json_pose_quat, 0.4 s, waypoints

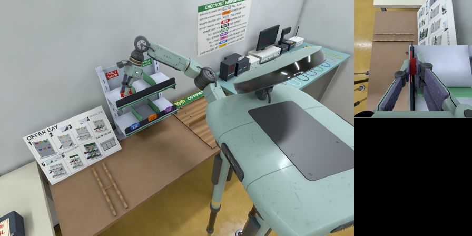R 598 451 424, -17 50 -85, 94 33 1, 10. Base. Camera -297 410 983, 73 -18 -66, -28 -96 -5
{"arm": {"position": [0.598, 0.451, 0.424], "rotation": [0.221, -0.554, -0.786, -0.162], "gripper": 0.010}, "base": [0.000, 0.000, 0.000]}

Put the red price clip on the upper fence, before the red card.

{"arm": {"position": [0.595, 0.449, 0.418], "rotation": [0.222, -0.550, -0.789, -0.161], "gripper": 0.000}}
